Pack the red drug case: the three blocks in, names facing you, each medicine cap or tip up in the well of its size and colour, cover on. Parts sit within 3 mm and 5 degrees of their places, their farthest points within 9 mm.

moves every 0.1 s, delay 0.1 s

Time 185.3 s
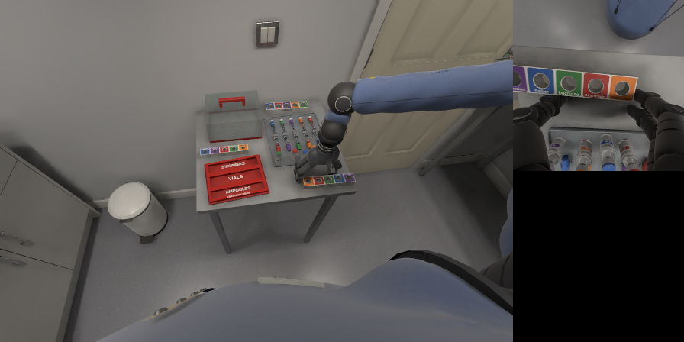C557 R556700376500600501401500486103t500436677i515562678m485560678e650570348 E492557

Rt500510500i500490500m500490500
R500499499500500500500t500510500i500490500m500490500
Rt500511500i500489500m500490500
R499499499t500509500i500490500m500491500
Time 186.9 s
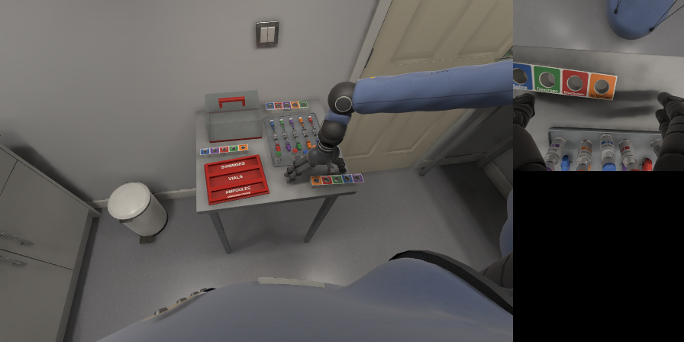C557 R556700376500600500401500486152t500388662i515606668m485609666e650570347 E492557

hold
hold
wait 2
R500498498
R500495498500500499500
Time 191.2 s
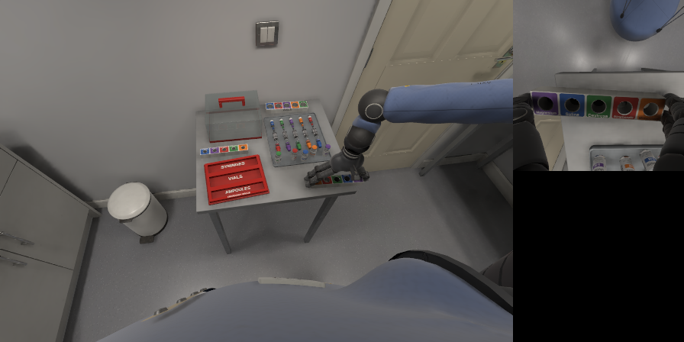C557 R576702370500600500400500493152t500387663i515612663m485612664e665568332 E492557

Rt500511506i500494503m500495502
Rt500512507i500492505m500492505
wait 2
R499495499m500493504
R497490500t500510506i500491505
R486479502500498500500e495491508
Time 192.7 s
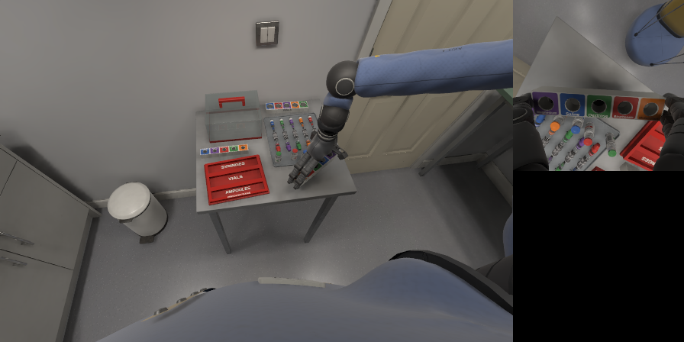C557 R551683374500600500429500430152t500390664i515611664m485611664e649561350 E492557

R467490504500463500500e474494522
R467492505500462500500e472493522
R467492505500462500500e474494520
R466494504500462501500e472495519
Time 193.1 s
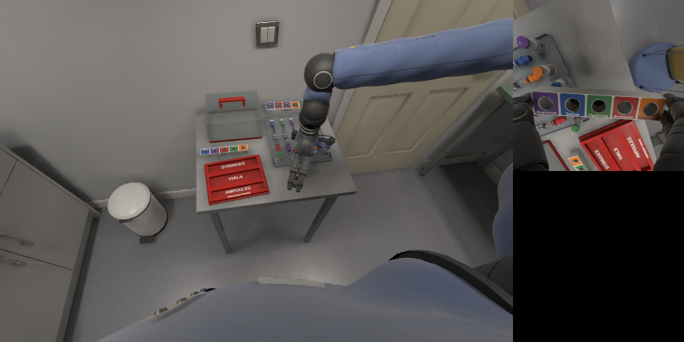C558 R539680377501600500471500404152t500390664i515611664m485611664e637558360 E492557

R466494504500463501500
R467495505500463501500
R467496505500462500500
R467497505500462500500
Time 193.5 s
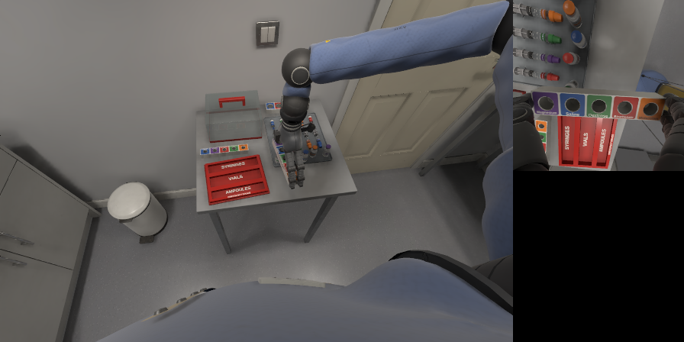C558 R523678379500600500533500406152t500390664i515611664m485611664e624556368 E492557

R466498505500462501500e469496515
R466500504500462501500e470495514
R466501504501462501500e467495514
R467503504501462501500e469499514
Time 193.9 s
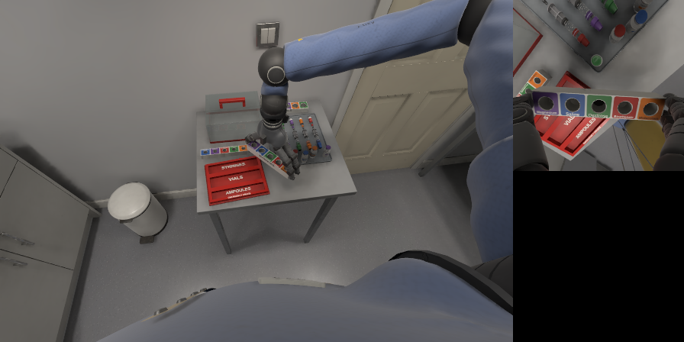C558 R511679381500600500574499433152t500390664i515611664m485611664e610555375 E492557

R467502506500462501500
R466504505500463500500
R464509504500464500500
R460513505500469501500
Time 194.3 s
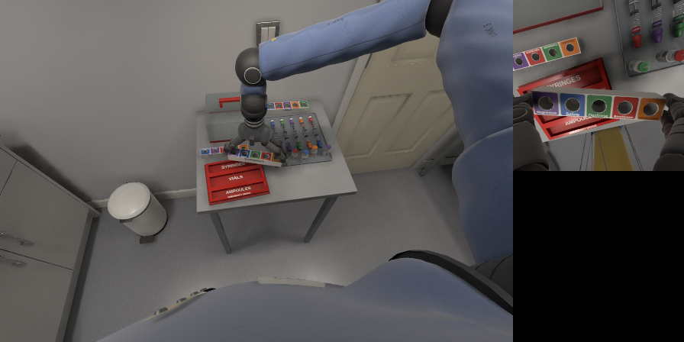C558 R497681383501600500599499483152t500390664i515611664m485611664e595553380 E492557

R458517506501476501500e458507509
R463519506501486501500t500509505i500490505e460511507
R472518504
R486514501
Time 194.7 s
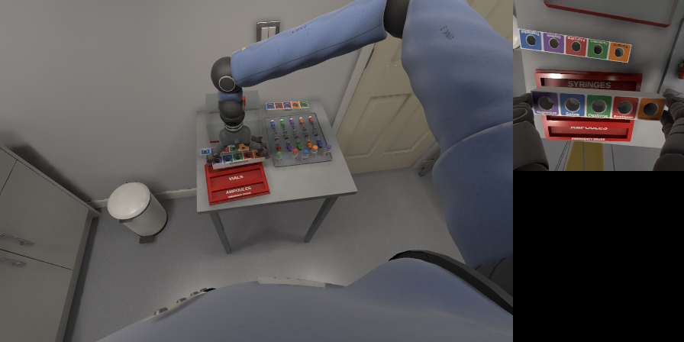C558 R479689386501600500598499521152t500390664i515610664m485611664e577556384 E492557

R496508499
R500504499501500500500
R500503499
R498502499
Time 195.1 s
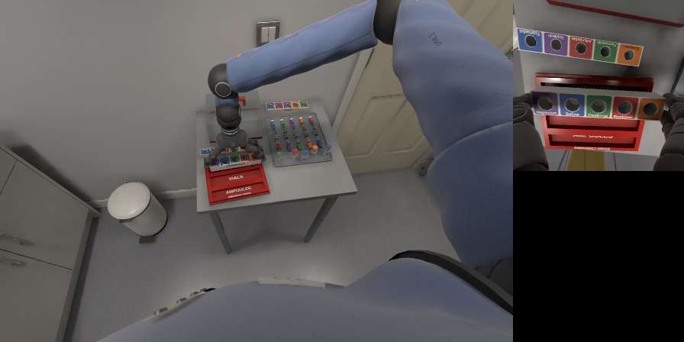C558 R477693387500600500598500521152t500389664i515610664m485611664e573559385 E492557

R498501499
R499500499
hold
hold
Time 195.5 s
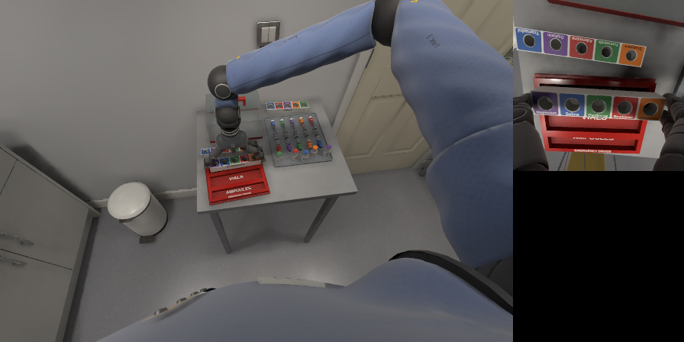C558 R477694387500600500598499520152t500389664i515610664m485611664e573560385 E492557

hold
hold
R497499499500499500500
R495500500
R494500500501499500500
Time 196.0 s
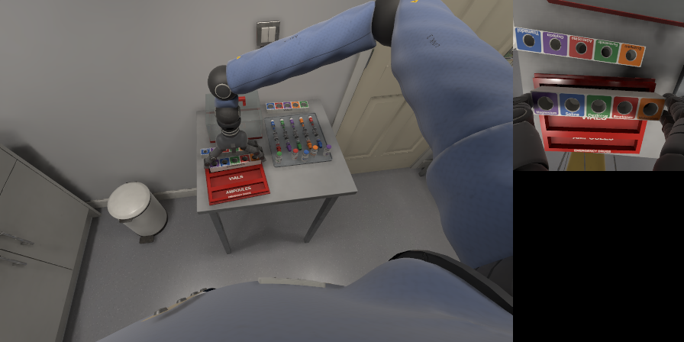C558 R477694387500600500598500521152t500389664i515610664m485611664e573560385 E492557

R495501499501499500500
R497503498
R499504499
R499504499
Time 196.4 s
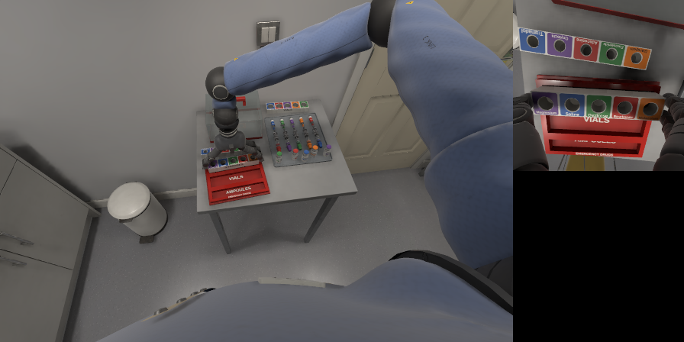C558 R475695387500600501598500522152t500389664i515610664m485611664e571561385 E492557

R499504499
R499505499
R499503499
hold
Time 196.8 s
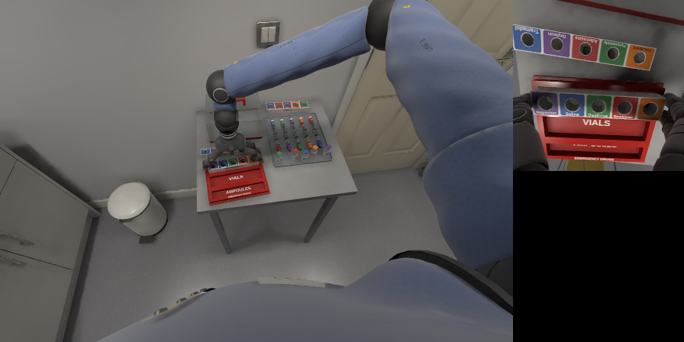C558 R475698387500600501598499522152t500389664i515610664m485611664e570563385 E492557

R500499499
hold
hold
R499500499t500505503i500495503m500497502
R499501499t500501500i500499500m500499500
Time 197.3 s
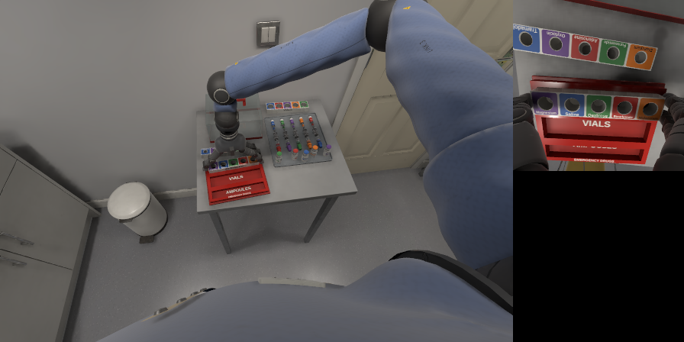C558 R475699387500600501598500522152t500389663i515610664m485611664e571563385 E492557

Rt500499499i500502499m500502499
Rt500498498i500504498m500503498
Rt500497497i500506497m500505497
R499498499t500495495i500506497m500506497
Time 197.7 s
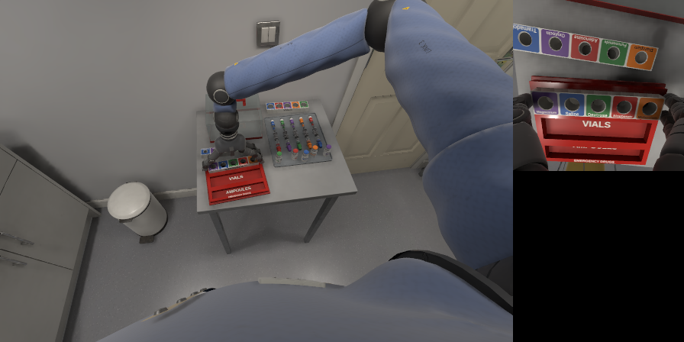C558 R475699387500600501598500522152t500387661i515612663m485613663e570563385 E492557

R499494499t500495495i500505497
R498489500t500497497
R495480508500501500500i500502499
R489473518500503500500
